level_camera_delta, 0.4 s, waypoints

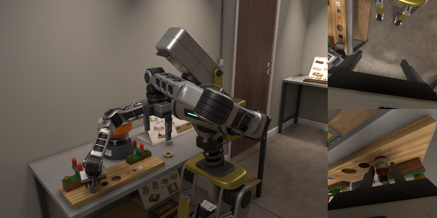R -360 711 1067, -26 81 53, -89 0 -45, 45. L -35 381 892, 0 100 0, 66 0 -75, 110. Base. Camera 773, -1 31 95, 100 3 0

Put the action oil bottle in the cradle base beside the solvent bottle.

R501415506497500498500
